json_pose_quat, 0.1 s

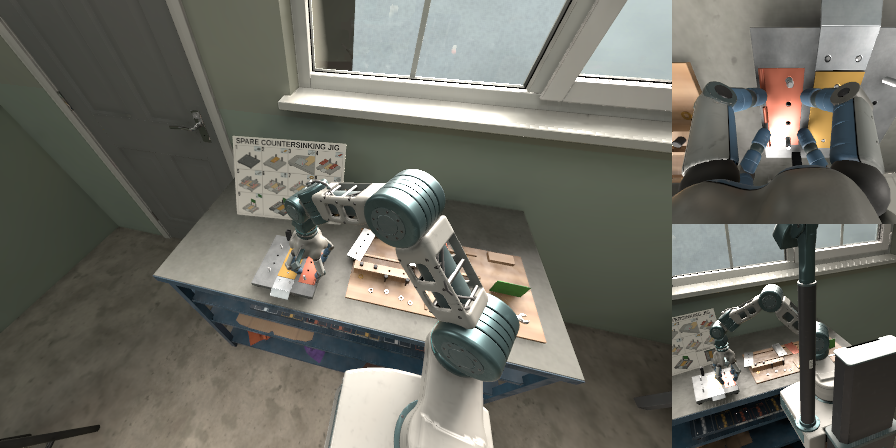R 428 364 45, 0 0 -100, 71 70 0, 65, tips 0 -43 157, 42 0 157, 0 42 157, -42 0 157. Base. Camera 17 182 728, 65 16 -74, 24 -97 0
{"arm": {"position": [0.428, 0.364, 0.045], "rotation": [0.000, -0.386, -0.922, 0.000], "gripper": 0.065, "thumb": [0.000, -0.043, 0.157], "index": [0.042, 0.000, 0.157], "middle": [0.000, 0.042, 0.157], "ring": [-0.042, 0.000, 0.157]}, "base": [0.000, 0.000, 0.000]}

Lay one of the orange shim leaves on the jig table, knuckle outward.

{"arm": {"position": [0.428, 0.364, 0.046], "gripper": 0.071, "thumb": [0.000, -0.045, 0.158], "index": [0.045, 0.000, 0.157], "middle": [0.000, 0.045, 0.157], "ring": [-0.045, 0.000, 0.157]}}
